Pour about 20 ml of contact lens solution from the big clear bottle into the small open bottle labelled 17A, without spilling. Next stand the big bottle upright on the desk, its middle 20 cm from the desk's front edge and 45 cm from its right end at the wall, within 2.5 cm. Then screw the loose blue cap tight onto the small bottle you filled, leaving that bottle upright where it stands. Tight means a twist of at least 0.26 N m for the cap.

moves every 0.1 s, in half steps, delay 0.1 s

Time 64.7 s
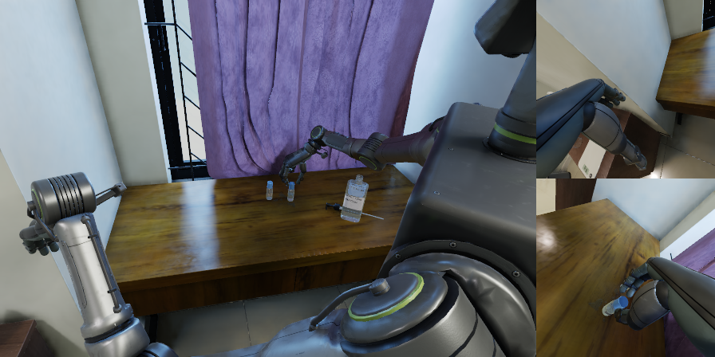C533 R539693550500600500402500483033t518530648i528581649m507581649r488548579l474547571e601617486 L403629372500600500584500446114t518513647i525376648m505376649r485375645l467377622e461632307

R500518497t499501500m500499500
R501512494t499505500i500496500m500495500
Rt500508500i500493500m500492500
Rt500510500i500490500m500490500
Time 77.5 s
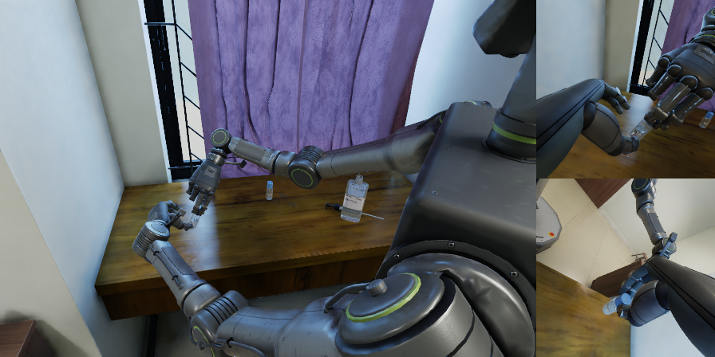C533 R450667464460591491497489401016t517539647i528573649m507572649r488551567l474549560e540616455 L437671454538569562568524431060t518483648i528405649m507406649r488452579l475454571e489639338

L527524522t500499500i500501500m500501500r499500500l499500500
L526526525502500496500t500497500i500504500m500504500
L524524522t500497500i500502500m500501500l501500500
L520524520t501487498i500506499m500505499r500499497l501500498
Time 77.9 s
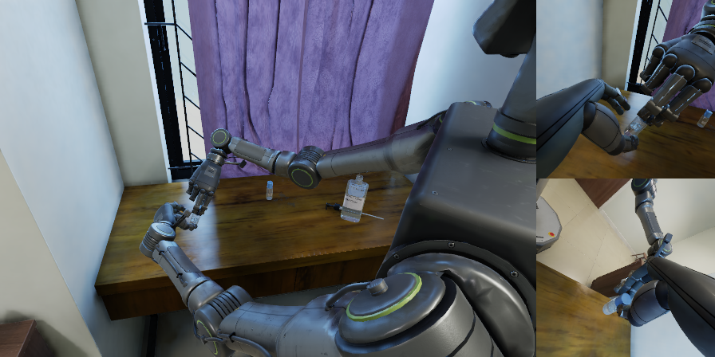C533 R450667464460591491497489401016t517539647i528573649m507572649r488551567l474549560e540617455 L440675458540568562569523431053t518479648i528408649m507409649r488452579l474454571e490638341

L518522517t500499500i500502500m500502500r501500500l501500500
L515518516t500501500m500500501
L512512509t500491499i500505500m500505500r500500499l500500499
Lt500501500i500501500m500501500r500500501l500500501
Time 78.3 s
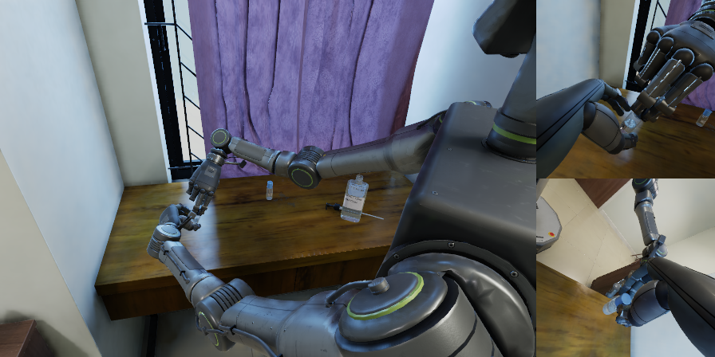C533 R450667464460591491497489401016t517539647i528573649m507572649r488551567l474549560e540617455 L443678461540567562569523431047t518475648i528411649m507411649r488452578l475454571e491636344

Lt500498500i500502500m500503500r500500501l500500501
Lt499503501i500501500
Lt500496501i500505500m500505500
Rt502515496m500492497 Lt500493500i500508500m500508500
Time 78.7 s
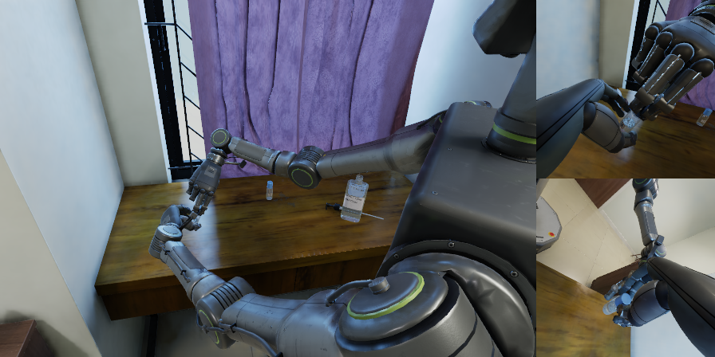C533 R450667464460591491497489401016t517539647i528573649m507572649r488551567l474549560e540617455 L443680462540568562569523431040t518472648i528415649m507415649r488452579l475454571e491636344

Lt500490500i500510500m500510500
Lt500490500i500511500m500511500
Lt500498499i500500499m500500499
Lt501486495i499503498m500504497r500500497l500500498
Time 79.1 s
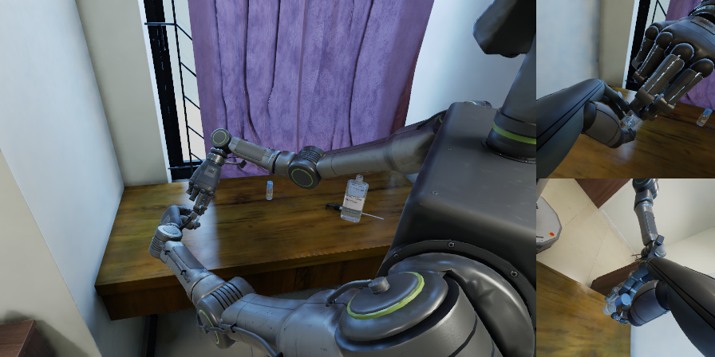C533 R450667464460591491497489401016t517538648i528573649m507572649r488551567l474549560e540617455 L443680462540568562569523431025t518466649i528424650m507423650r488452579l475454571e491636344

Lt503473489i498509496m500510494r500500496l501500497
R502498496 Lt503469488i498513496m499514494
Lt504469488i498515496m499516494r500500496l501499497
Li498515495l501499497
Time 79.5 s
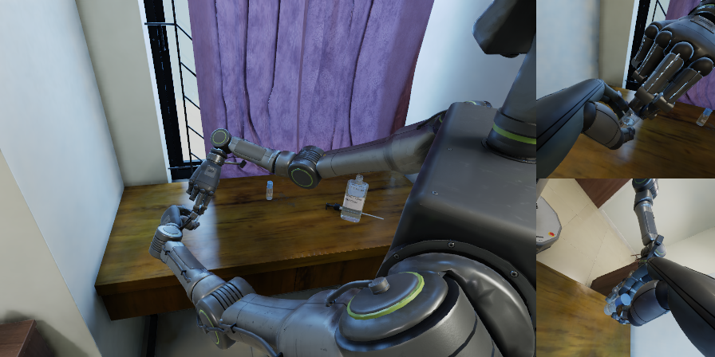C533 R450667464460591491497489401016t518538648i527573649m507571649r488551567l474549560e540616455 L443680462540568562569523431022t518463647i528424648m507422648r489452575l475453568e491636344

Lt504469488i498515495m500516494r500500497l501499497
Rt501517495 Lt504468488i498515495m500517494r500499497l500500497
hold
Lt504467487i498516495r499499497l500500497
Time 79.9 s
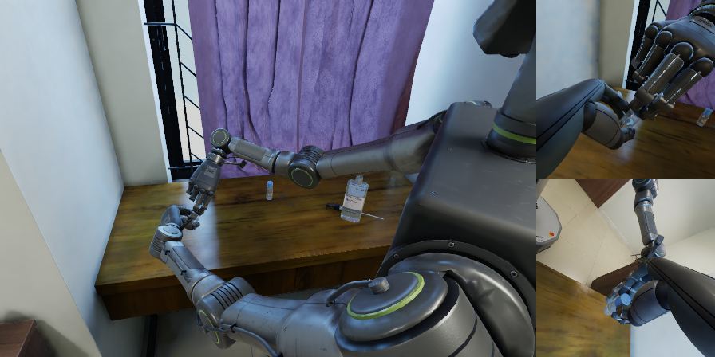C533 R450667464460591491497489401016t518538648i528573649m507572649r488551567l474549560e540616455 L443680462540568562569523431022t518463647i528425648m508423649r489452571l475452564e491636344

hold
L502494496r499499497l500499498
L504490495
hold
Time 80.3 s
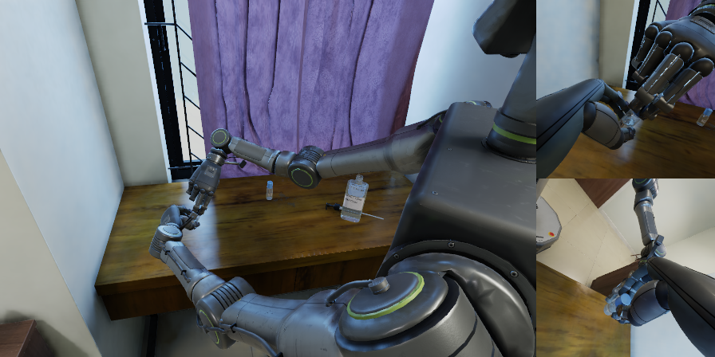C533 R450667464460591491497489401016t518538648i528573649m507572649r488551567l474549560e540616455 L443680462540568562569523431022t518463647i528425649m508423649r488451568l474452561e491636344

L504490495m498518493r500498499l500499499
hold
hold
hold
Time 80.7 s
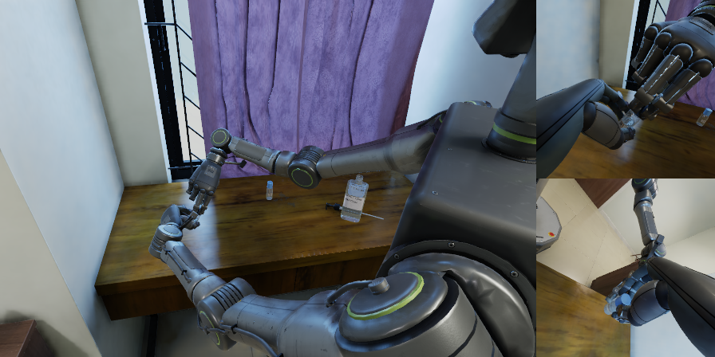C533 R450667464460591491497489401016t517538648i528573649m507572649r488551567l474549560e540616455 L443679462540568562569523431022t518463647i528425649m507424649r488449567l474451560e491636344

hold
hold
R502500496494514499500t501521493i499489496m500492496
R503500498488532497500t503531488i498483494m500486494l500500501
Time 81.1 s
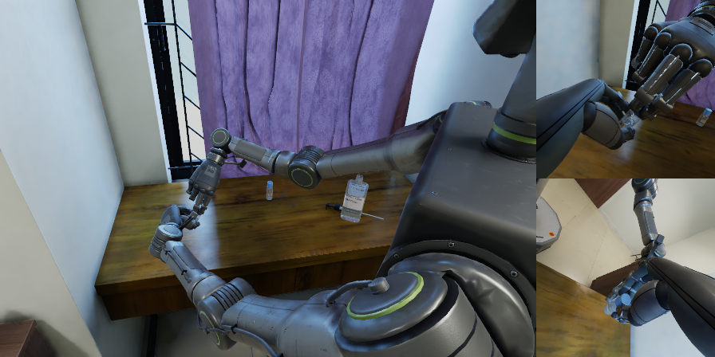C533 R450667464460591491497489401016t517538648i528573649m507572649r488551567l474549560e540616455 L443679462540568562569523431022t518463647i528425649m507424649r488449567l474451560e491636344

R503500498478552494500t503533486i497483493m500486493
R503500498472566493500t504533486i497482493m500484493
R503502498468576494500l501500500
R505502496468580494500
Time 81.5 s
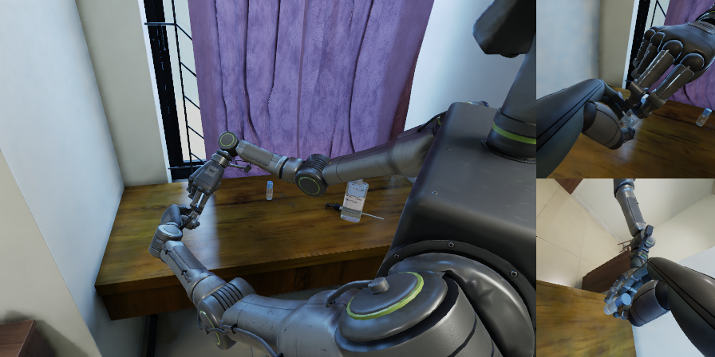C533 R450666464461592492470478407014t515540647i529572648m508572649r488552567l473549561e546623455 L444679462540568562569523431022t517463647i528425649m507423649r488449567l474451560e491636344

R505502496468582494500
R505500496468582494500t507532487m498483492
R503502498466582495500
R503502498466580495500
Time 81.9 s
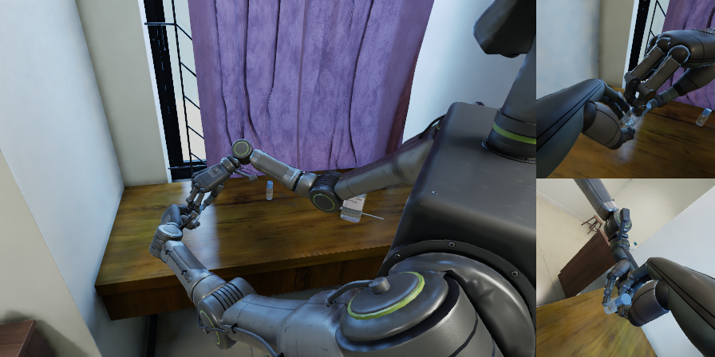C533 R450667464461592493433466434014t516540647i529572648m507572649r488552567l474549561e558636451 L444679462540568562569523431022t517463647i528425649m507424649r488449567l474451560e491636344

R502502496466580495500 L501494494
R502500496468582494500
R502500496468582494500
R502500496468582494500
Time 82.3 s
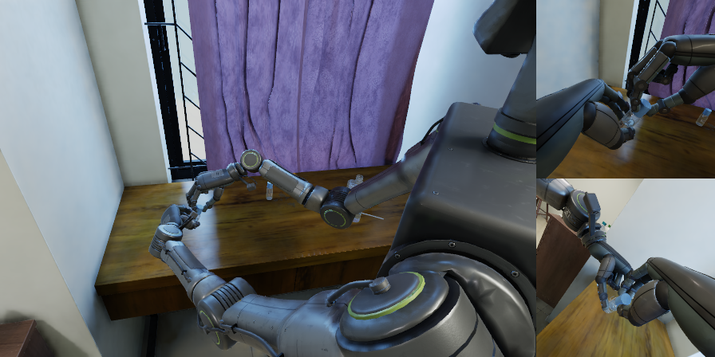C533 R450667464461592493411460476014t516540647i529572648m507572649r488552567l474549561e567646444 L444679462540568562569523431022t517463647i528425649m507424649r488449567l474451560e491636344

R503502498468582494500
R503502498468582494500t507533487i496482493
R502500496468582494500
R500500497468582494500
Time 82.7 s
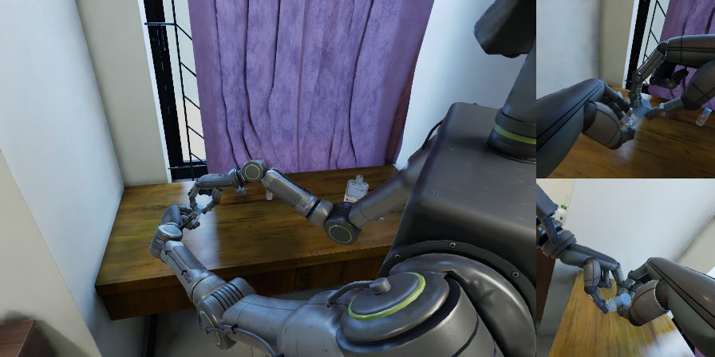C533 R450667464461592493410463523014t517540648i529572648m507572649r488552567l474549561e569652433 L444679462540568562569523431022t517463647i528425649m507424649r488449567l474451560e491636344

R500500497468582491500
R500500497468582491500
R500500497468582491500
R502500496470578493500
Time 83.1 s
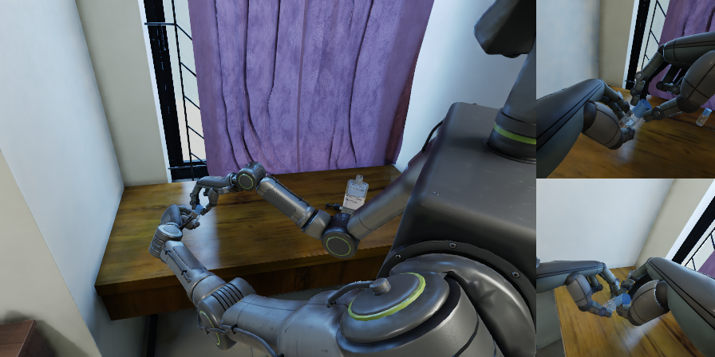C533 R450667464462592493425473560014t518539648i529572648m507571648r488552567l474549561e565654421 L444679462540568562569523431022t517463647i528425649m507424649r488449567l474451560e491636344

R502500496475568494500
R503500498481554494500
R502500499488536494500
hold
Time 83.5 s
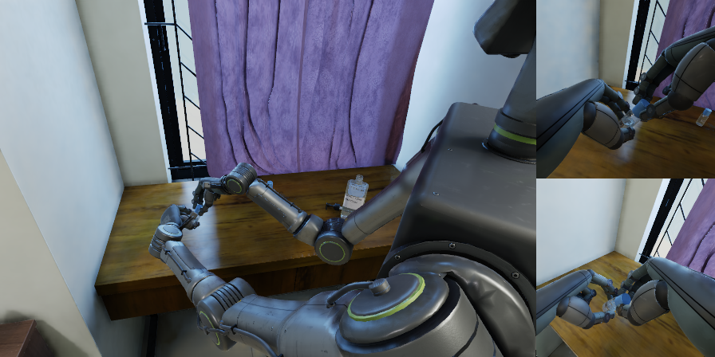C533 R450667464462592493455488588014t518539648i529572648m507571648r488552567l474549561e558653413 L444679462540568562569523431022t517463647i528425649m507423649r488449567l474451560e491636344

R502500499
hold
hold
hold
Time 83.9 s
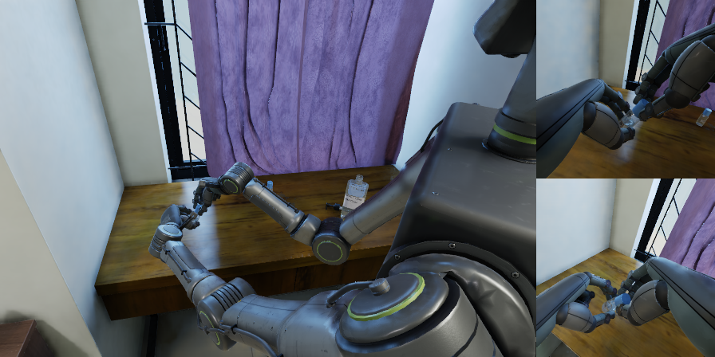C533 R450667464463593494460490591014t518539648i529572648m507571648r488552567l474549561e556651412 L444679462540568562569523431022t517463647i528425649m507423649r488449567l474451560e491636344

hold
R502502499494512499500
R502502499490524497500
R502500499483540498500
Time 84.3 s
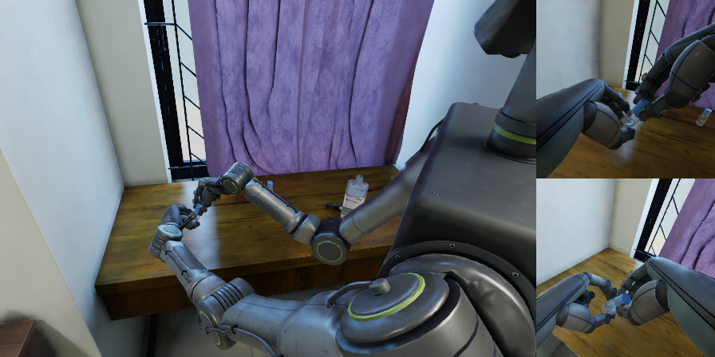C533 R450667464463593493462491592014t518539648i529572648m507571648r488552567l474549561e556651412 L444679462540568562569523431022t517463647i528425649m507423649r488449567l474451560e491636344

R500500497479550496500t505534486i496481493m500486494
R500500497478558494500
R500500497478558494500
R502500499481552494500
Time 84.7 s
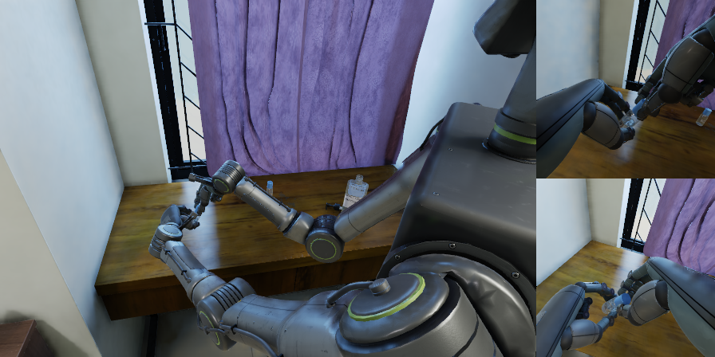C533 R450667464463592493487503599014t517540648i529572649m508572649r488552567l474549561e551648411 L444679462540568562569523431022t517463647i528425649m507423649r488449567l474451560e491636344

R502500499484542495500
Rt509533486m499484492
R503500498495514496500
hold
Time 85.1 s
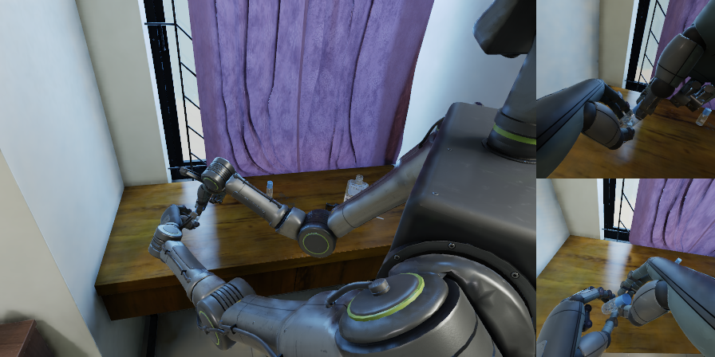C533 R450667464463593493508511599014t514540647i529571648m508573650r488552567l474549561e545644412 L443679462540568562569523431022t516463647i528425649m507423649r488449567l474451560e491636344

Rt511533486m498482491
hold
hold
hold
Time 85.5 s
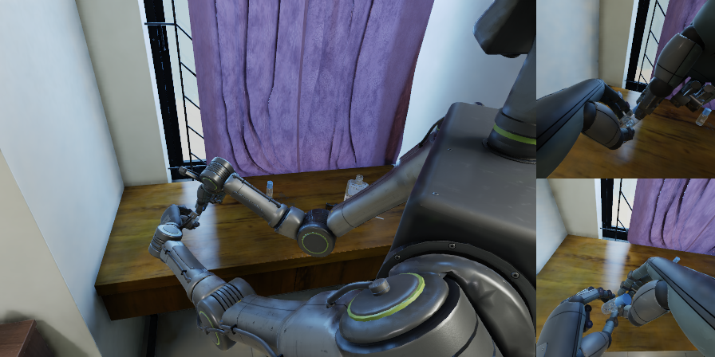C533 R450667463463593493510511599014t515540647i529570648m507573649r488552567l474549561e545644412 L444679462540568562568523431022t516463647i528425649m507423649r488449567l474451560e491636344

Rt512534486
R503500500497506500500
R503500500494514499500
R503500500490524497500
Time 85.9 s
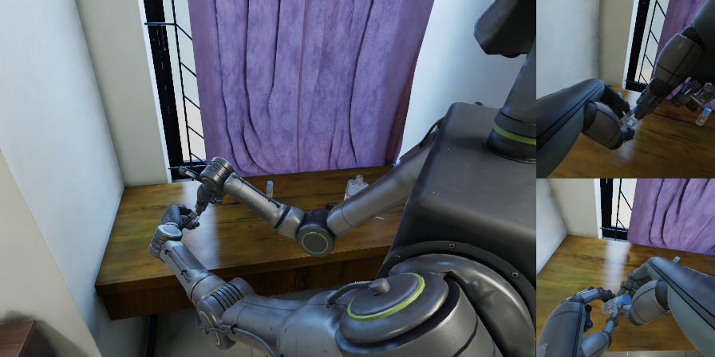C533 R450667463463593493511512599014t516540648i529570648m507573649r488552567l474549561e545643412 L444679462540568562568523431022t516463647i528425649m507423650r488449567l474451560e491636344

R502500499485536496500
R502500499482542496500
R502500499481546494500t513534485i495482492
R502498499481544494500
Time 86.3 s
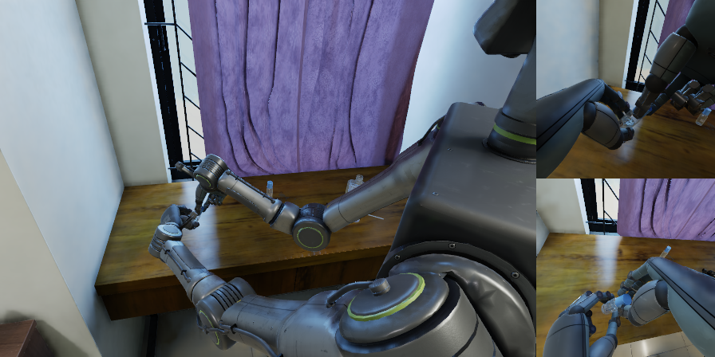C533 R450667463463593493528519594014t514540647i529570648m507573649r488552567l474549561e541640414 L444679462540568562568523431022t515463647i528425649m507423650r488449567l474451560e491636344

R502498499484538495500
R503498500489528496500t515535485i497484493
hold
hold
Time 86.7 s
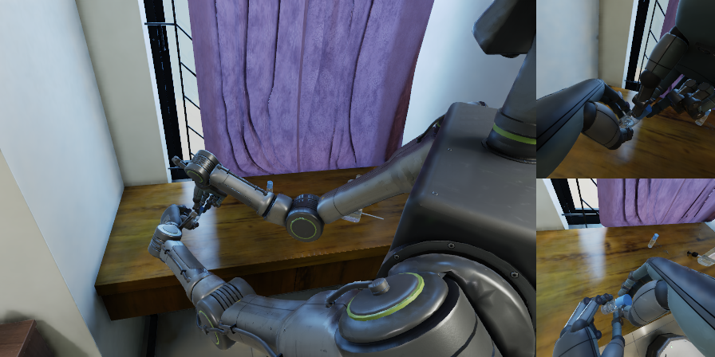C533 R450667463464593492546525585014t514539648i528569648m507573649r488552567l474549561e536635418 L444679462540568561568522430022t514462647i528424649m507422651r488449567l474451560e491636344

hold
Rt517535485m499482491 Lt508467487i497517494m500520491
hold
hold
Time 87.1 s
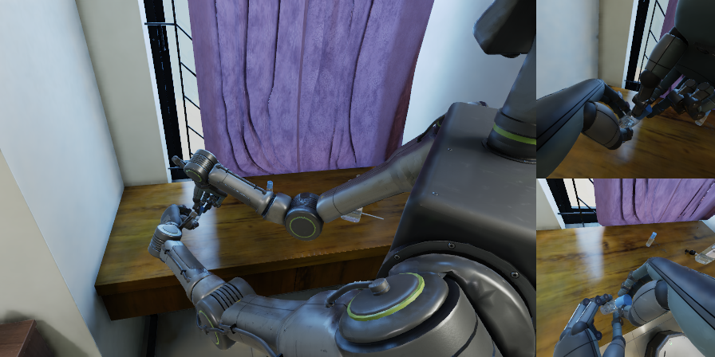C533 R450667464464593492547525584014t514539648i528569648m507573649r488552567l474549561e536634418 L444679462540568561568522430022t513462647i528424649m508421651r488449567l474451560e491636344

hold
R502498499494512499500t517536485m500481491
R502498499492522499500
R502498499489528498500
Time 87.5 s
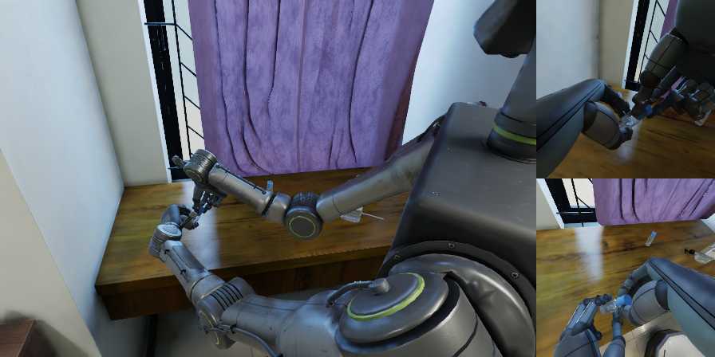C533 R450667464464593492548526584014t515539648i528569648m507573649r488552567l474549561e536634418 L444679462540568561568522430021t513462647i528424649m509421651r488449567l474451560e491636344

R502498499489528498500
R503498498490520497500
Rt518536484m499481490
hold
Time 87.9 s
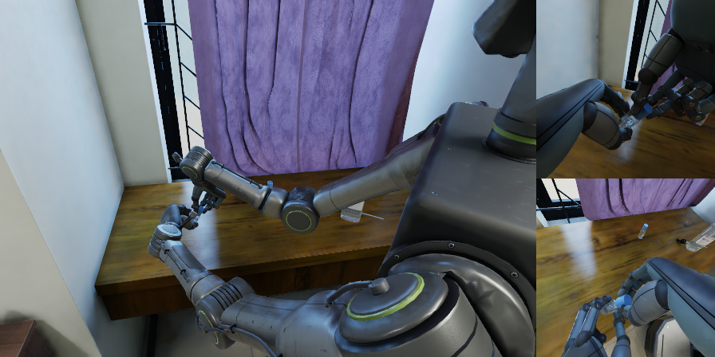C533 R450667464463593492559530575014t515539648i528569648m507573649r488552567l474549561e533631421 L443679462541568561568522430021t512461646i528424649m509420651r488449567l474451560e491636344

hold
hold
hold
R502498499
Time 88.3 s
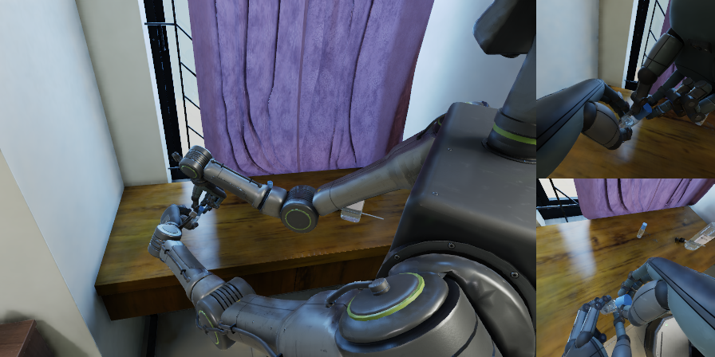C533 R450667463464593491560530574014t515539648i528569648m507573649r488552567l474549561e533630421 L444679462541568561568522430021t512461646i528424649m509420651r488449567l474451560e491636344

hold
Rt519536484i496484494
hold
hold
